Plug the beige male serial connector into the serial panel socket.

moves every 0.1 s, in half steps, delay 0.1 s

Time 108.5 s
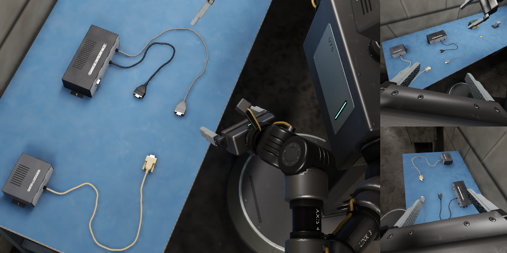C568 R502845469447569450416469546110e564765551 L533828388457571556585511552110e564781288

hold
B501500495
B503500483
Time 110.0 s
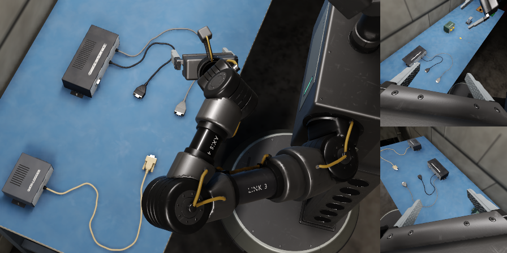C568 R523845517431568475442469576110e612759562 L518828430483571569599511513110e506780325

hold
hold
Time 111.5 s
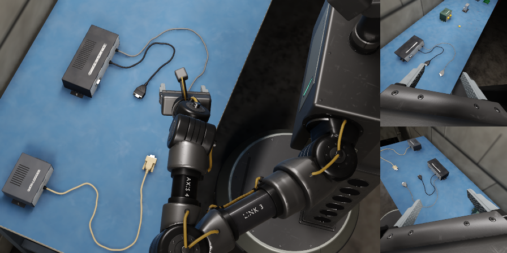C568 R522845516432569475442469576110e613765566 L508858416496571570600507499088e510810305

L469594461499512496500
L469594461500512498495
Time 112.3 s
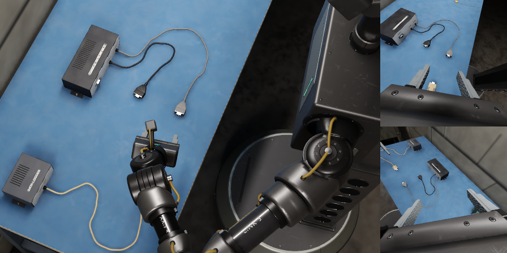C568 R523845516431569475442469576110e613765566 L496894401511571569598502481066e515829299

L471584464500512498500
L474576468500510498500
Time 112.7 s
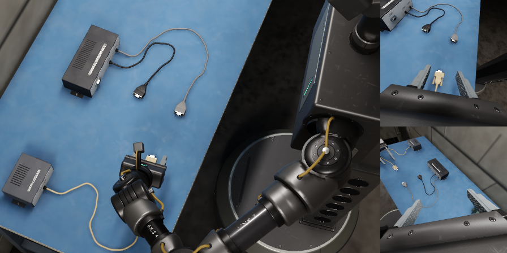C568 R523845516431569475442469576110e613765566 L490912394519571568596501473062e513835302

L495516493
L498504498500500500497
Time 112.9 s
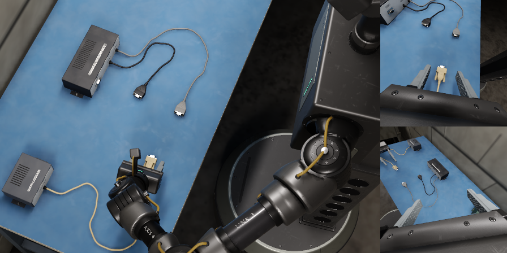C568 R522845516432569475442469576110e613765566 L488917392521570568596500471062e513837304

L500500500498500500497
hold
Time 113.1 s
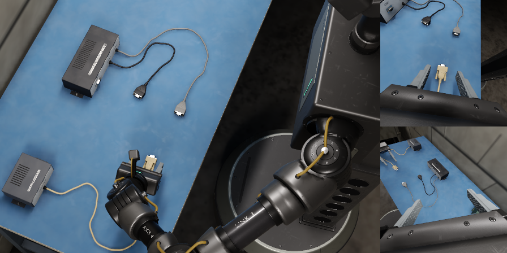C568 R523845516431569475442469576110e613765566 L488917392521570568596500471059e513837304

L500500500500500500500
hold
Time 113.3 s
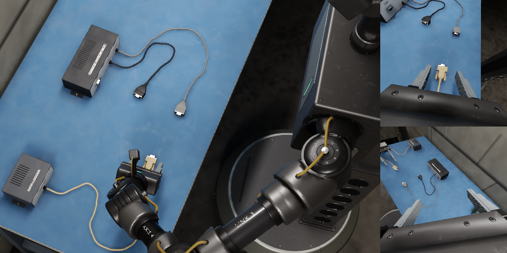C568 R523845516431569475442469576110e613765566 L488917392521571567596500471059e512837304

hold
hold
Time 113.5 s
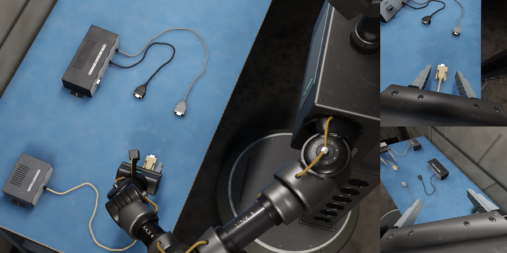C568 R523845516431569475442469576110e613765566 L488917392521571568596500471059e513837304

hold
L501506504
L502514510
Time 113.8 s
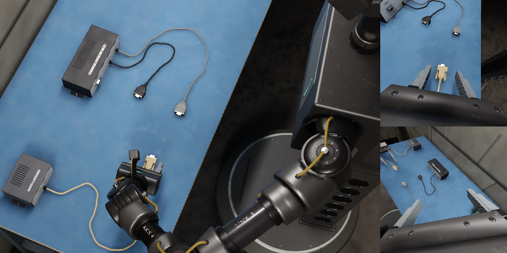C568 R523845516431569475442469576110e613765566 L488917392521571568596500471059e513837304

L505526515
L505532517500502500491
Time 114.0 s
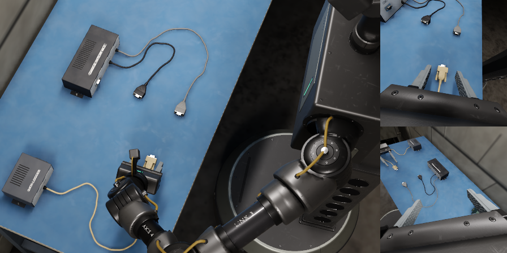C568 R523845516431569475442469576110e613765566 L489920394521571568596500471059e512839305

L504532513
L502526510500500502487
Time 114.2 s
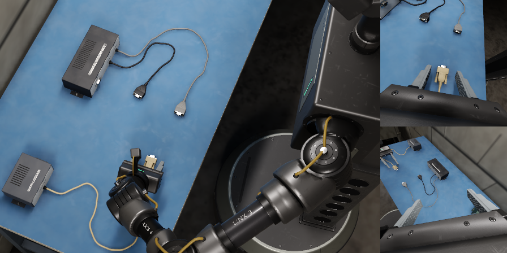C568 R523845516431569475442469576110e613765566 L489923395522571567595500470059e511840307

L503520506
L501512504
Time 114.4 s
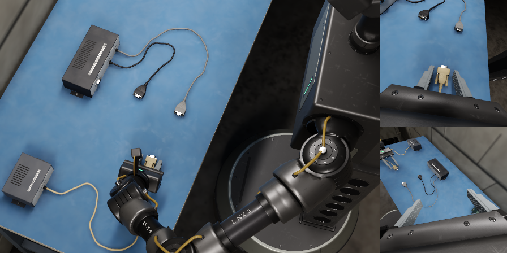C568 R522845516432569475442469576110e613765566 L489926396521571568595500470046e511842308

hold
hold
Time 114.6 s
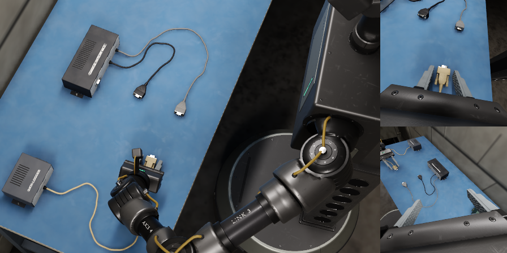C568 R523845516431569475442469576110e613765566 L489926396521571568595500470046e511843308

hold
L500500500500500500460
L502500500500500500460
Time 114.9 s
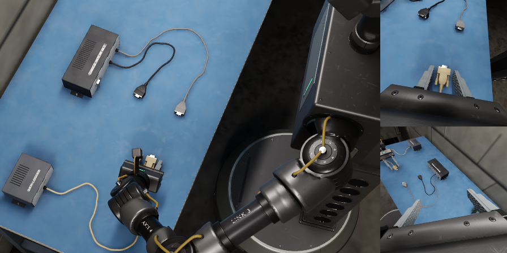C568 R523845516431569475442469576110e613765566 L489926396521571568595500470046e511843309

L502500500500500500460
L500500500500500500464
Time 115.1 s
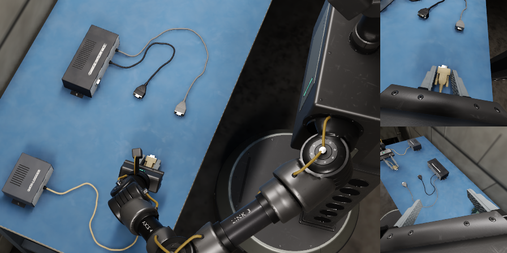C568 R523845516431569475442469576110e613765566 L489926396521571568595500470030e511843308

hold
hold
hold
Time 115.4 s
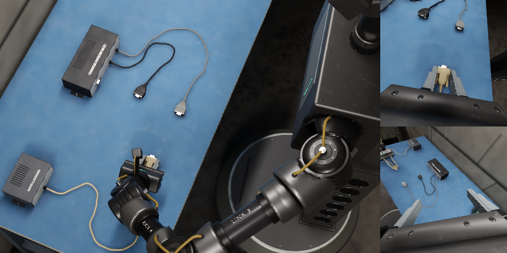C568 R523845516431569475442469576110e613765566 L489926396521571568595500470030e511843309

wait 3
L500492500500498500500
L500482500500496500500
L498468502500492500500
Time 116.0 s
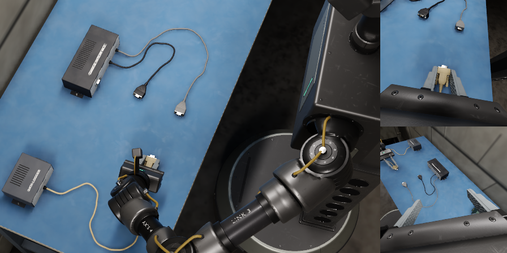C568 R523845516432569475442469576110e613765566 L489926396521571568596500471030e511843308

L495460507500488500500
L490460514500480500500
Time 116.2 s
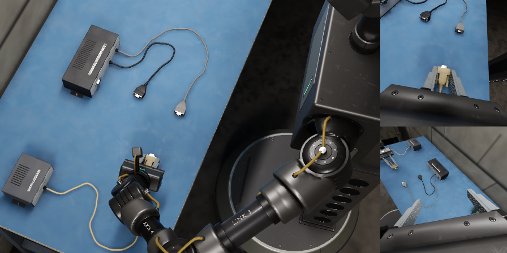C568 R522845516432569475442469576110e613765566 L489922397518571568597500474030e512840306

L486464525500474500500
L484478535500470500500
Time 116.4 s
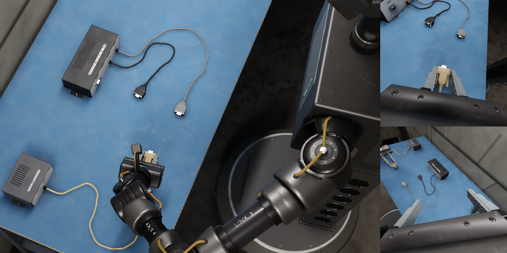C568 R523845516431569475442469576110e613765566 L488919398514571569598500479030e513840305

L479490542500466500500
L476498549500464500500
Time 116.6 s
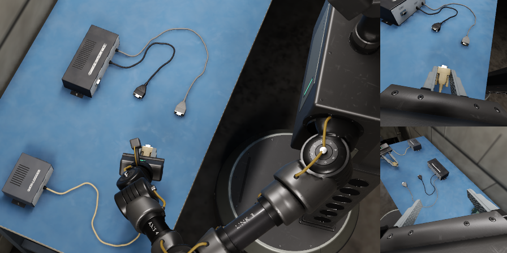C568 R523845516431569475442469576110e613765566 L486916401507571570600500490030e513840304

L475502551500462500500
L475504551500462500500
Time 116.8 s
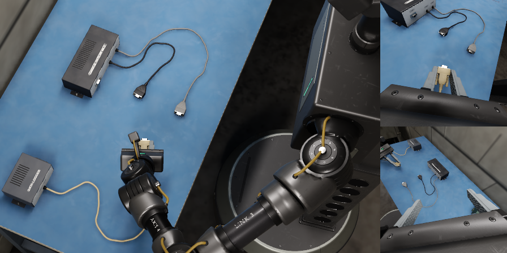C568 R523845516432569475442469576110e613765566 L483916407496571570600500506030e512844307

L474502549502462500500
L476502549500464502500e484518535
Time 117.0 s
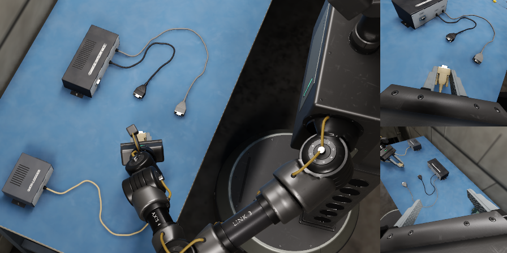C568 R523845516432569475442469576110e613765566 L481916412488571569599500517030e511845309

L476504549500462502500
L476504549500462500500
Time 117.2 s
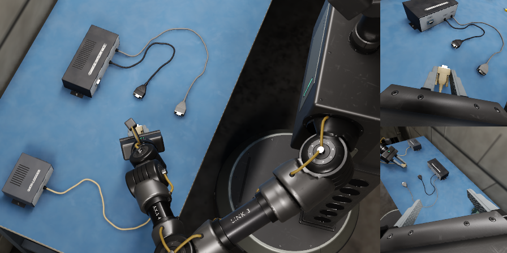C568 R523845516431569475442469576110e613765566 L478916416480571568596500529030e510847312

L476504549500462500500
L474504547498462500500
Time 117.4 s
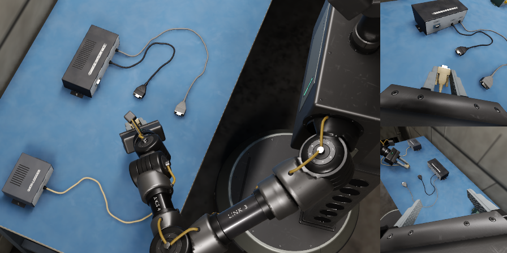C568 R523845516431569475442469576110e613765566 L476917422470571564591499542030e508850317

L476504547498462500500
L476504547500462500500
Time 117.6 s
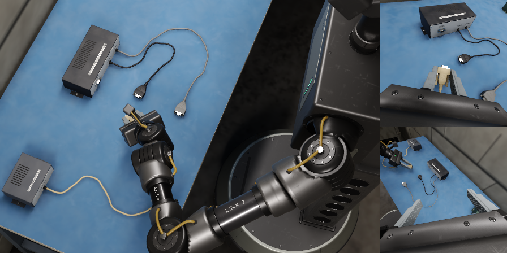C568 R523845516431569475442469576110e613765566 L472918428460571558582500557030e505853327

L476504547500462502500
L476502547500462502500
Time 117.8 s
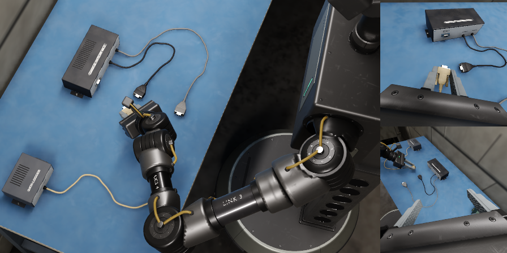C568 R523845516431569475442469576110e613765566 L470918433453571552574499568030e503856334

L478502547498462500500
L478504547498464500500
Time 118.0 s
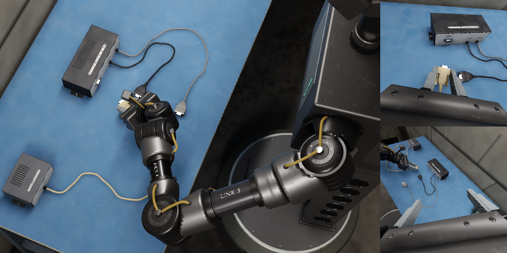C568 R523845516432569475442469576110e613765566 L468918436447571547566500575030e503857338

L478502545500464500500
L475504541500468500500
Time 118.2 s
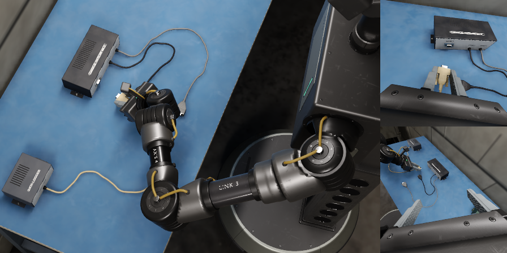C568 R523845516431569475442469576110e613765566 L465919442440571538553500584030e502860352

L472506537500472500500
L471508532500480500500
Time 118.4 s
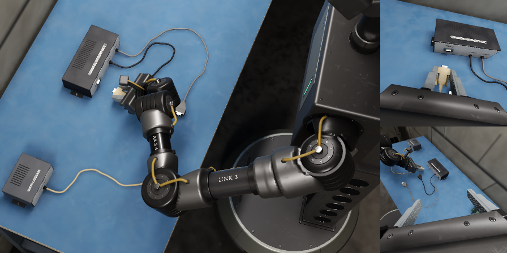C568 R523845516431569475442469576110e613765566 L462919447437571531544500590030e503862360

L472508523500488500500
L474506515500494502500
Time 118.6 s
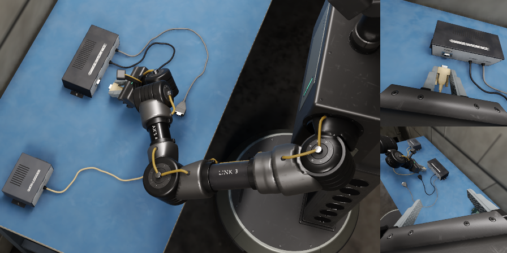C568 R523845516431569475442469576110e613765566 L459920450435571527538500593030e503863364

L479504508
L488502502
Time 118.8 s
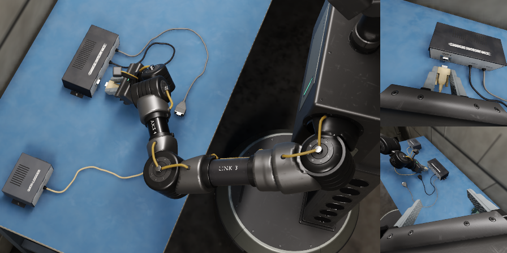C568 R523845516432569475442469576110e613765566 L457921451434571526536500593030e503862366

L496500503
hold
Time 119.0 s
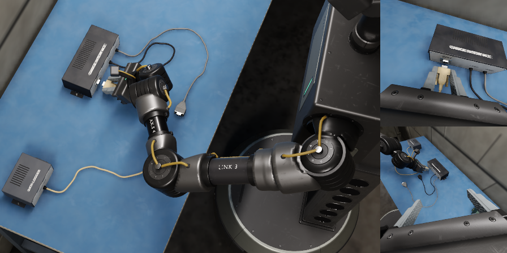C568 R522845516432569475442469576110e613765566 L455921451434571525536500593030e502862366

L500500500
hold
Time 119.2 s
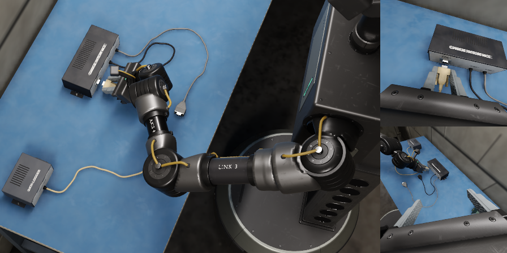C568 R523845516431569475442469576110e613765566 L455921452434571526536500593030e502862366

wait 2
L494500501
L491500504500500498500
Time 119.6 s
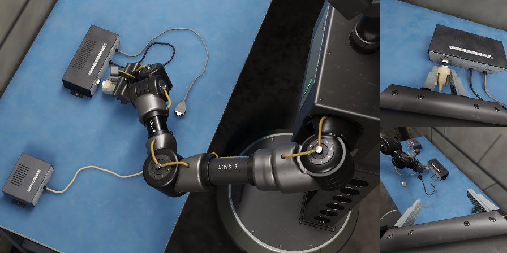C568 R523845516431569475442469576110e613765566 L455921451434571526536500593030e502862366

L491500504
L492500503
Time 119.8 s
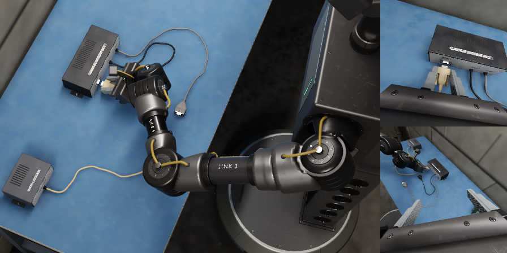C568 R523845516431569475442469576110e613765566 L454921452435571526536500593030e502861367

L492500501
L494500503
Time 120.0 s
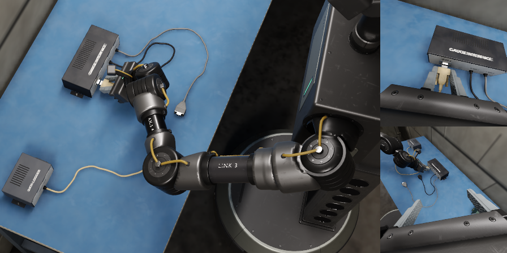C568 R523845516431569475442469576110e613765566 L453921452435571525536500593030e502861367

L492502501
L491502504
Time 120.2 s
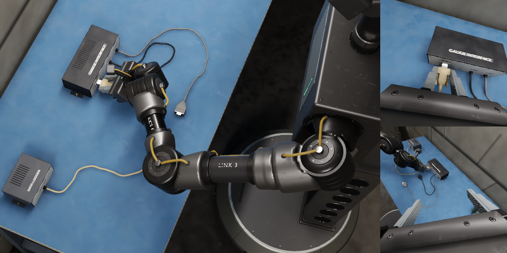C568 R523845516431569475442469576110e613765566 L453921452435571526536500593030e502861368

L489502504500496500500
L487504504500492500500
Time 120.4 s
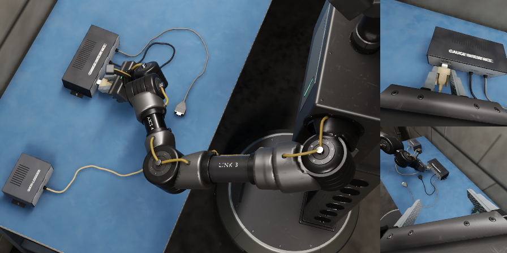C568 R523845516431568475442469576110e613765566 L453921453435571526536500593030e502861368

L487504504500502502500
L486504502500510502500
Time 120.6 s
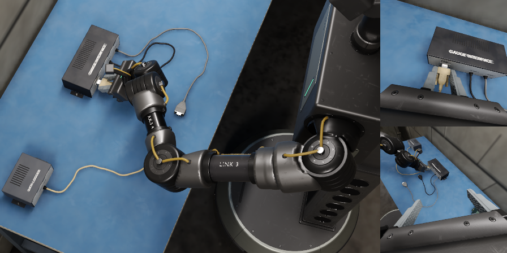C568 R523845516431568475442469575110e613765566 L452921453434572524534500594030e502861370

L487504504500502500500
L487502504500490500500
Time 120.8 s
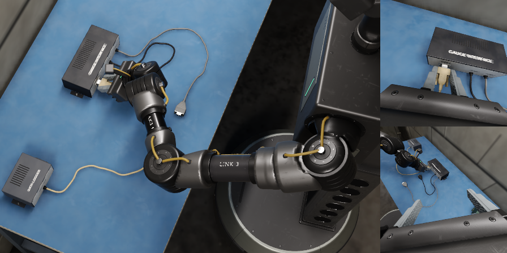C568 R523845516431568475442469575110e613765566 L452921453435571527538500593030e502860369

L487504504500498502500
L487504504500508502500
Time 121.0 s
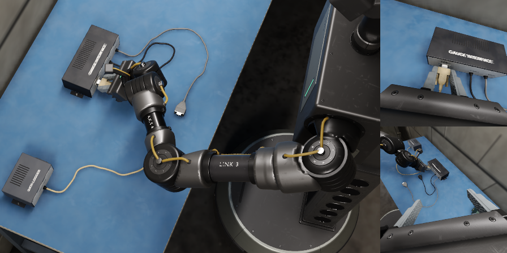C568 R523845515431568475442469575110e613765566 L452921453435572524535500594030e502861370

L485504505502502500500
L487504504502492500500
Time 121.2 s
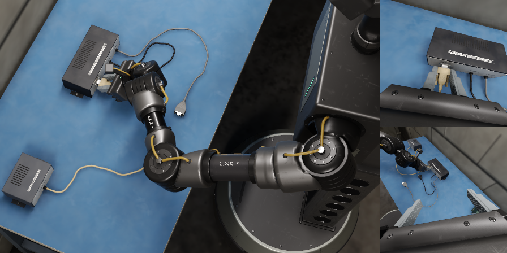C568 R523845516431568475442469575110e613765566 L452921453435571526538501593030e502860369

L485504505500498502500
L485504505500508502500
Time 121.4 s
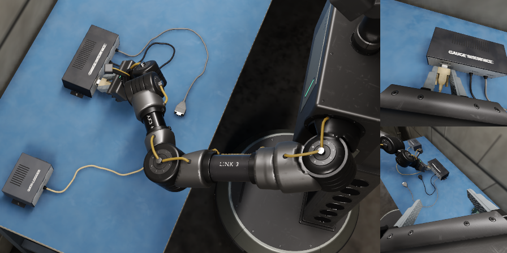C568 R523845515431568475442469575110e613765566 L452921453434572524535500594030e502860370

L487504504502502502500
L487504506502490500500
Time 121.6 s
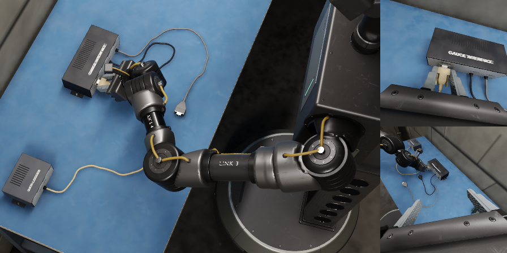C568 R523845516431568475442469576110e613765566 L452921453435571526538501593030e502860369

L487504504500496500500
L487504504500508502500
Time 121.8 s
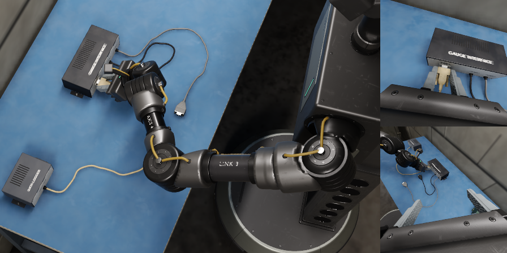C568 R523845515431568475442469575110e613765566 L452921453434572524534500594030e502860370

L487504504500504502500
L487502504502492500500
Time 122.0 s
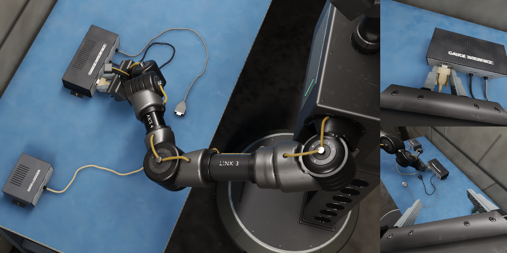C568 R523845516431568475442469576110e613765566 L451921453435571526538501593030e502860369

L491502504502494500500
L494502501500500502500
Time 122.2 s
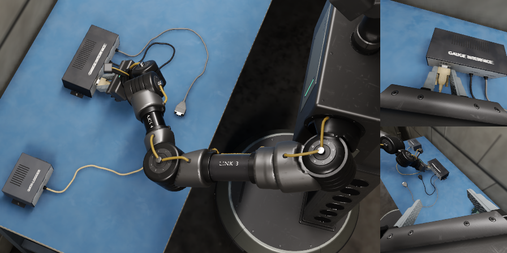C568 R523845516431568475442469576110e613765566 L451921453435572525536500593030e502860370

L496500501500502502500
hold
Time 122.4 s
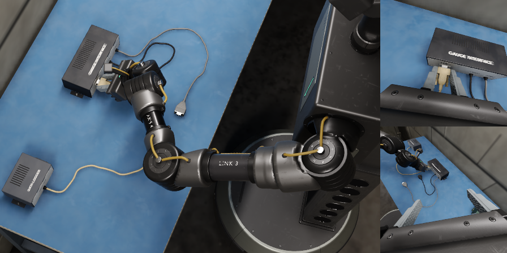C568 R523845516431568475442469576110e613765566 L451921453435571525536500593030e502860370

hold
hold
